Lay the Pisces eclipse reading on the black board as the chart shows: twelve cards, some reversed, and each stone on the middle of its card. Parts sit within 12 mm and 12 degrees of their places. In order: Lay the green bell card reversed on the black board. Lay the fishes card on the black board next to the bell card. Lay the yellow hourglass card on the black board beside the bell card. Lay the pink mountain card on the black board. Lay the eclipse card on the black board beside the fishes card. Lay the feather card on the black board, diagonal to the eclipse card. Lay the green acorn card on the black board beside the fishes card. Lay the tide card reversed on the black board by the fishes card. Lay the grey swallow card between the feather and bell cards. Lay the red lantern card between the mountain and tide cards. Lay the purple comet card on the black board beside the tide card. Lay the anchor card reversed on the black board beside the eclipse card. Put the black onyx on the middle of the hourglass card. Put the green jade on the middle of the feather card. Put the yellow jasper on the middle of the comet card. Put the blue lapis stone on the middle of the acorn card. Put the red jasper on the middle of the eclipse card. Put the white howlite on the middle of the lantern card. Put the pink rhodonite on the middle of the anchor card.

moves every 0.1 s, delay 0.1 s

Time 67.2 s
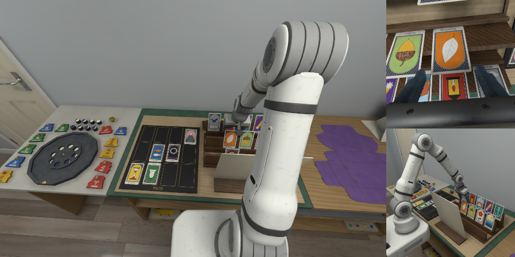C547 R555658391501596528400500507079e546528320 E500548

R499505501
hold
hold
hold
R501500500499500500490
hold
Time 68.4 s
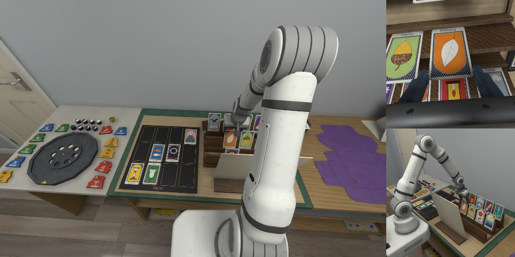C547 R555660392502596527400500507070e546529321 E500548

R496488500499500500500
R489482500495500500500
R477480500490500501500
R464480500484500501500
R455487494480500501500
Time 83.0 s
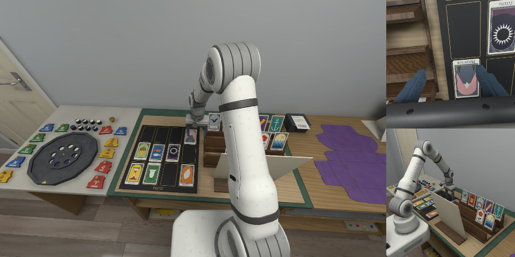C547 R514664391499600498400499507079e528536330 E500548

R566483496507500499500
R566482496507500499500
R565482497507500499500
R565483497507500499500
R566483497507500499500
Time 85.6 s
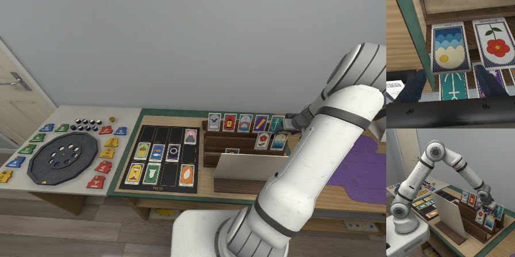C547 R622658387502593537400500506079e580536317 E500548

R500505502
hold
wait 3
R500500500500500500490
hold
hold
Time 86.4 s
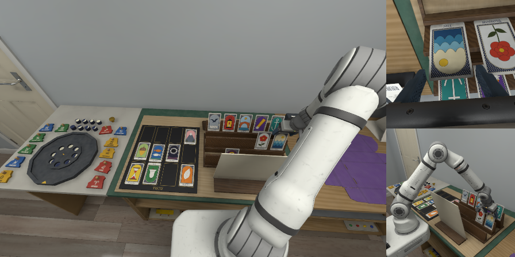C547 R622660388502593537400500507078e581537318 E500548

hold
R500497500
R500493500
R498486498
R495477495500498500500
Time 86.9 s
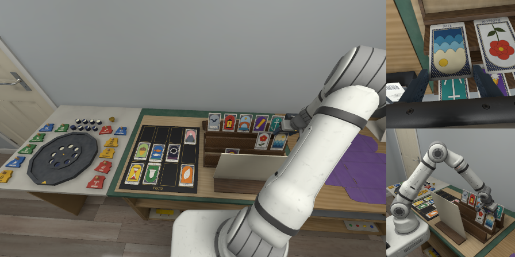C547 R622658388502593537400500507070e580535316 E500548

R486473492498493500500
R472474491496487500500
R456481493494478500500
R443489496492471499500
R436496498490467497500
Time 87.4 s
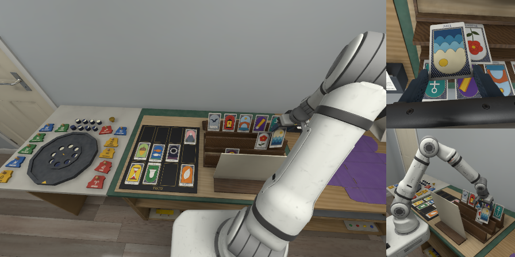C547 R607646384494595530402500481070e569527311 E500548

R433498499490465496500
R433498499491464495500
R434498499492464494500
R435498499493465493500
R435498499494465493500
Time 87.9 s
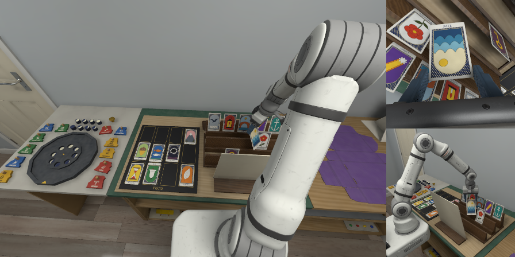C547 R571645384492599508434501425070e552525313 E500548

R436498500495465492500
R436497501496465491500
R436497502498465491500
R437497503499465491500
R437498503500465490500
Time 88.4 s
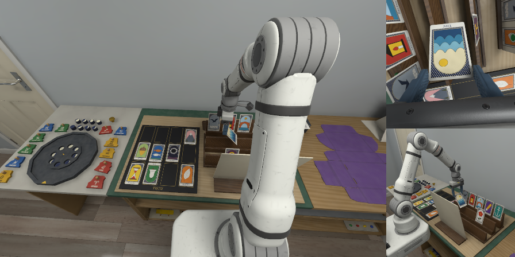C547 R536644384508600500495500400070e534525314 E500548

R437499504502465491500
R438503506503466492500
R440509510504467492500
R443518514505469493500
R445528518505471494500
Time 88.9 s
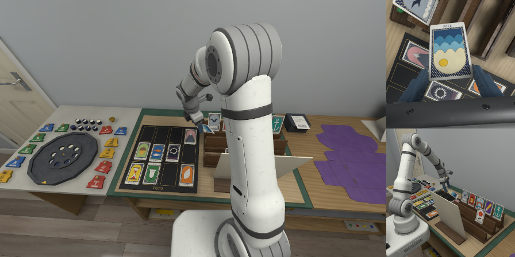C547 R502646388522597515556500417070e515529317 E500548

R448533520506472495500
R449537522507472496500
R448538522507472496500
R448538522507473497500
R450536521507474498500
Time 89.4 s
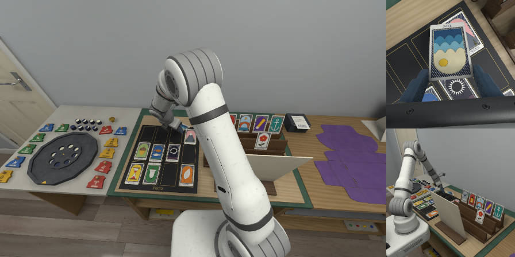C547 R473665399518592536590499457070e496545326 E500548

R454533519507476499500
R463526515506480500500
R475518511505486501500
R487510507503493501500
hold
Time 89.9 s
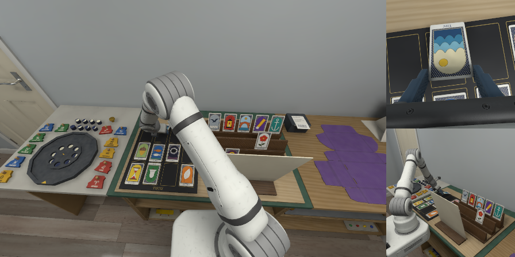C547 R453679407504587549600500492070e487557331 E500548

R500500501
R501499500500500500500
R501500500
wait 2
R500504498
R499510496500499500500
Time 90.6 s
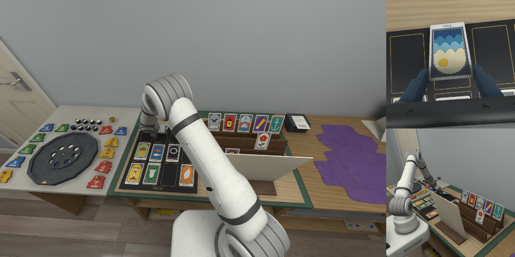C547 R452679407504587550600500493070e487558331 E500548

R498514494
R499515493
R499516493
R499516495
R500512497
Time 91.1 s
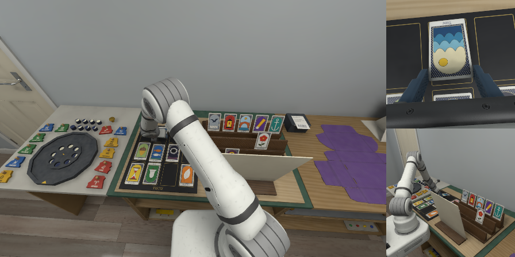C547 R451687404503587550600500494070e484562333 E500548

R500508497
R500504498
hold
hold
R501500500500500500509
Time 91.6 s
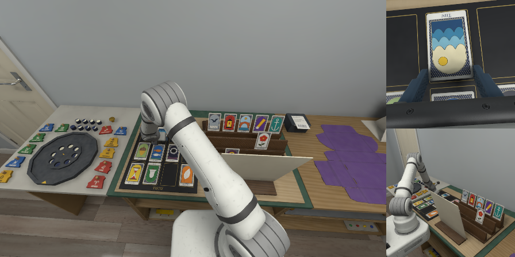C547 R451691403503587550600500494070e483564333 E500548

hold
R500500500
hold
R500499500
R501496500500501500500
R503491500500503501500
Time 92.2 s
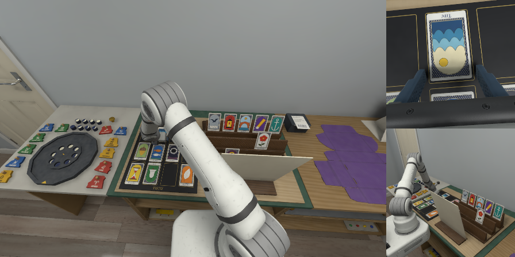C547 R452691403503587550600500494079e483563333 E500548

R509485500498508501500
R517481500495516500500
R526477501493525502500
R532476501491533503500
R536475501490537505500
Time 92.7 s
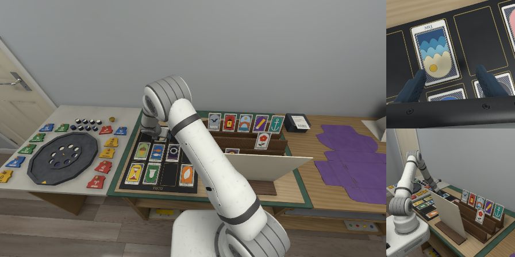C547 R461681404514590540593501464079e490557332 E500548

R537475500490539506500
R537475500491540507500
R536475501492540509500
R535475502494540510500
R534474502496540510500
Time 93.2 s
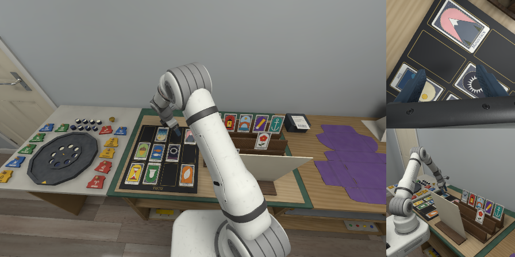C547 R480667405519598510545501411079e504550335 E500548

R533474503497539510500
R533474504499539511500
R533475505501539511500
R534474505502539511500
R534474506504539510500
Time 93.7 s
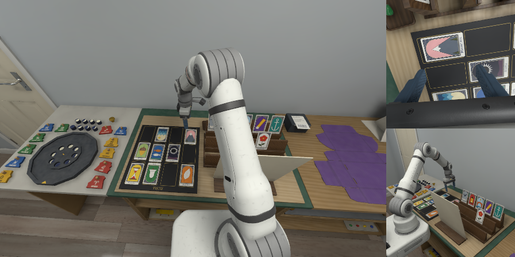C547 R499654407501600500472500404079e521540333 E500548

R534474508506540509500
R534475508507540508500
R535477508508539507500
R536485509509539506500
R537494509510539505500
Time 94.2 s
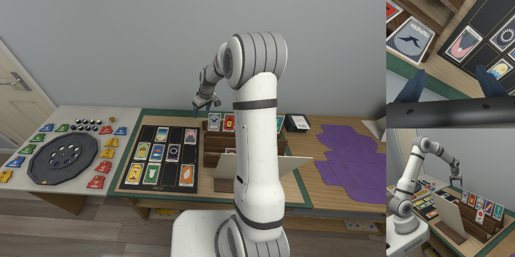C547 R518640411490598518414500449079e533531324 E500548

R535504508510536503500
R531510507509532501500
R523510505507523500500
R514507503505515500500
R507503501
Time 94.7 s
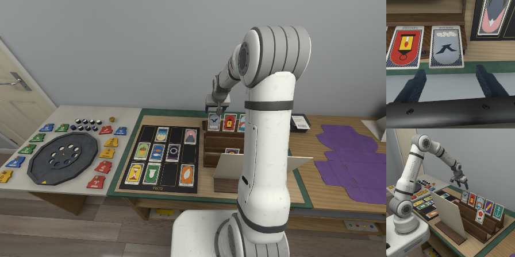C547 R533643414501593536400500503079e537529322 E500548

R502501500500502499500
hold
R500500500500500500500
hold
R500499500
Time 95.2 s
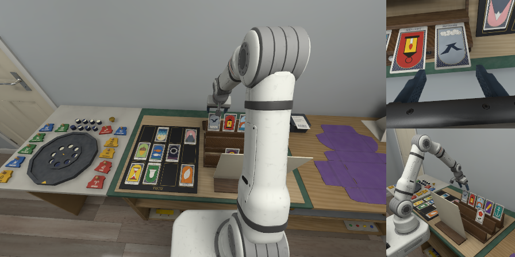C547 R535644415502593537400500507079e537529322 E500548

hold
hold
R499505502
R498511505
R498516508
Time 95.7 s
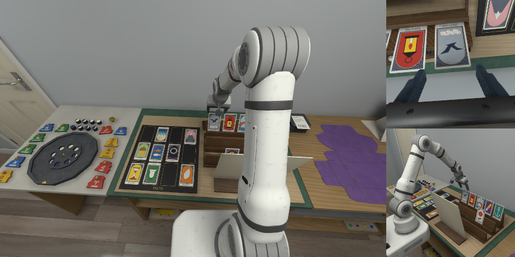C547 R534645415502593537400500507079e536531324 E500548

R499518508
R500515506
R500510504
R500505502
hold
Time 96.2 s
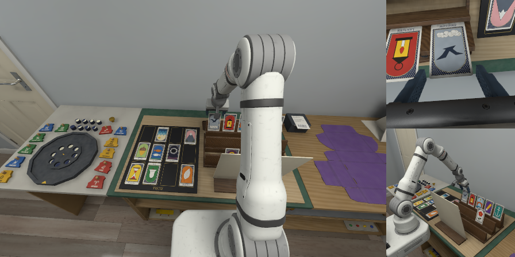C547 R534653419502593537400500507079e536535329 E500548

hold
hold
hold
R500500500501500500490
hold
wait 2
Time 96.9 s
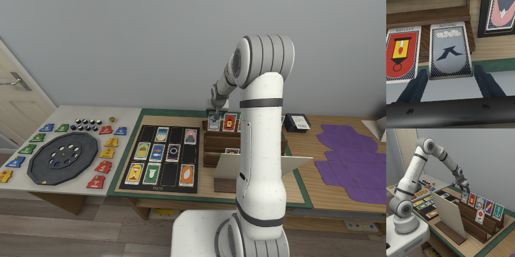C547 R534653419502593538400500507070e536535329 E500548

R500499500
R500495499
R499490498499500500500
R494483493497500500500
R486477487494500500500
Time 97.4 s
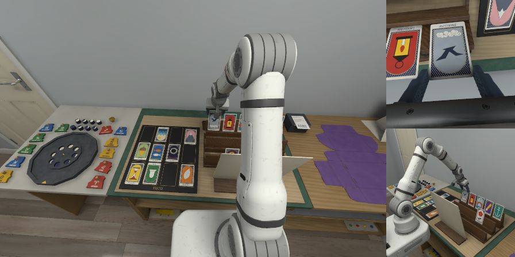C547 R533649417502593536400500507070e535533327 E500548

R476472476490500500500
R468470467487500501500
R462477462485500501500
R460489459483500501500
R460507459482500501500
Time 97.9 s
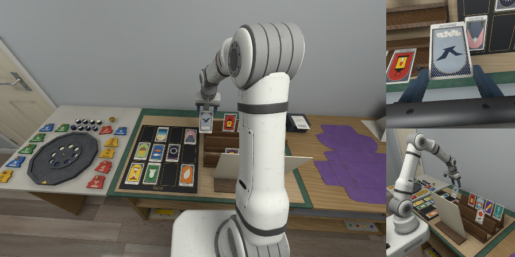C547 R516637400501599513400500507070e529527317 E500548

R460523459483500501500
R461535460483500502500
R461540460483500502500
R462542461484500501500
R462541461484499501500
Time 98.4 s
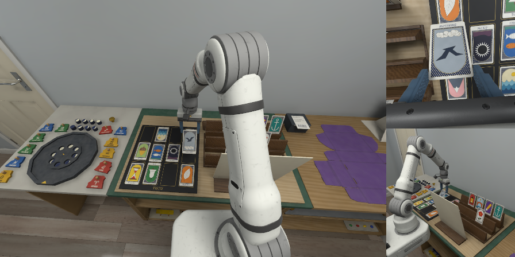C547 R494655379499598482400501507070e518534325 E500548

R462540460484500502500
R463540461484500502500
R466537464485500501500
R469532469487500501500
R477523477491500501500
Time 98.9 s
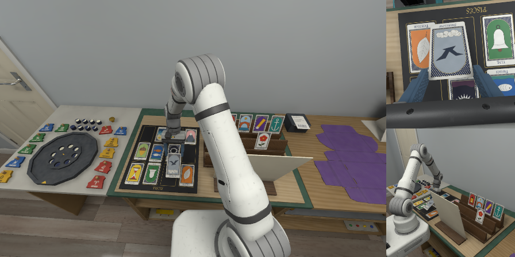C547 R475675359498590455400501506070e503549334 E500548

R486514486494500501500
R494506493
hold
hold
hold
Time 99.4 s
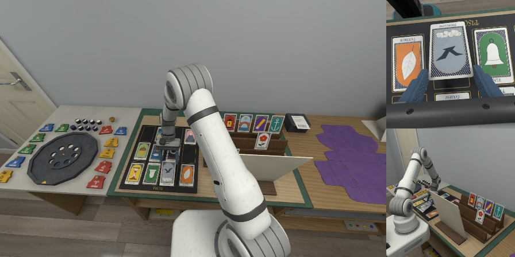C547 R471679355497587451400500506070e500553336 E500548

hold
R501505503499500500500
R502511505
R502516507
R501518507
R501518506
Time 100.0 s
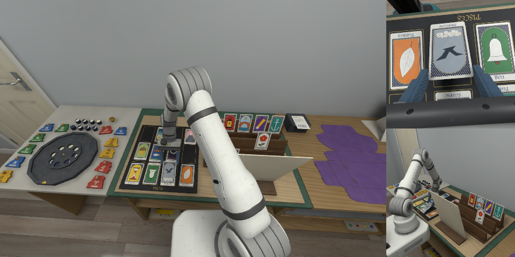C547 R472684357497587450400500506070e499559340 E500548

R501516506
R501513504
R500509502
R500505501
hold
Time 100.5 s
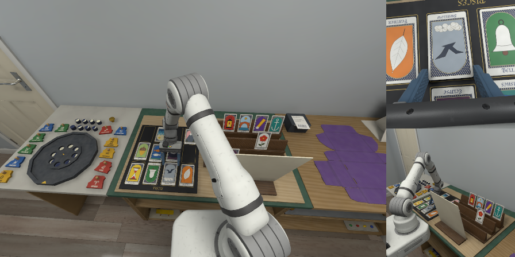C547 R472691360497586450400500506070e498564343 E500548

hold
hold
R500499500500500500509
hold
hold
hold
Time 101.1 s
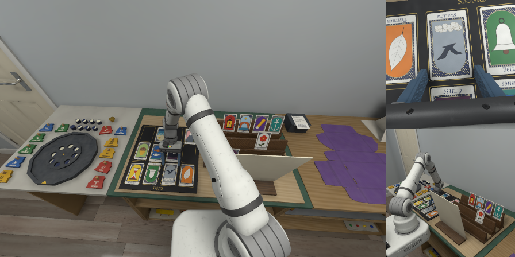C547 R472691360497587450400500506079e498564343 E500548

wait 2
R500498500
R501494501
R507488504502500500500
R516482510505500500500
R527477518509500500500
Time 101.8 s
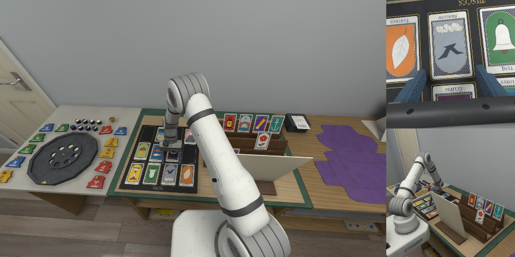C547 R475688361497588452400500506079e501559341 E500548

R538474525512500499500
R546474530515500499500
R550474532516500499500
R551475534516500499500
R551475534517500499500
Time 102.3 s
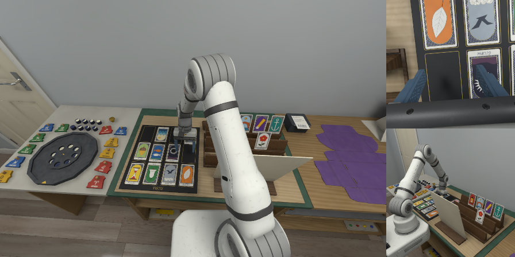C547 R497674376498597475400499506079e518543335 E500548

R551475535517500499500
R551474534517500498500
R551474535517500498500
R551474535517500499500
R551474535517500499500
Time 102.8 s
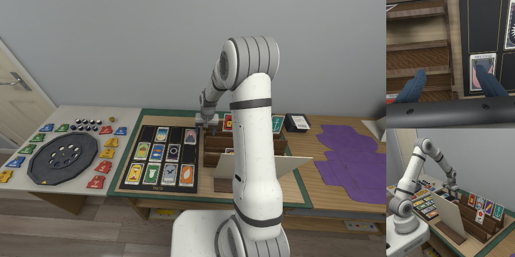C547 R525660395500600506400499506079e534533327 E500548

R551474534517500498500
R548475533516500498500
R545476530515500499500
R537481525512501499500
R525487517508501499500
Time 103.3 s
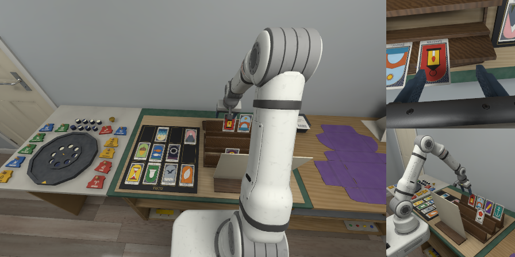C547 R551646412501594535400499506079e545530322 E500548

R513493509505500499500
R505497503
hold
hold
R499500500
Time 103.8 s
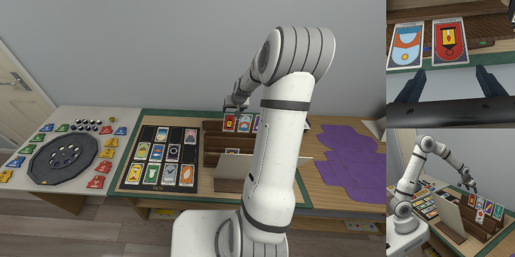C547 R556644415502591540400500506079e546530322 E500548

R500503501
R500508503
R500514506
R500518508
R501517508
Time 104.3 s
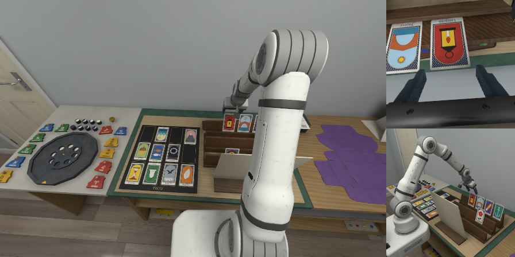C547 R556649418502592540400500506079e546533326 E500548

R501513505
R500508503
hold
hold
hold
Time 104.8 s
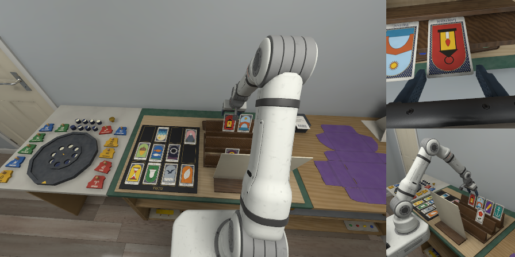C547 R556653419502591540400500506079e547535329 E500548

hold
hold
R500500500500500500490
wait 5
R500498500
R500494500
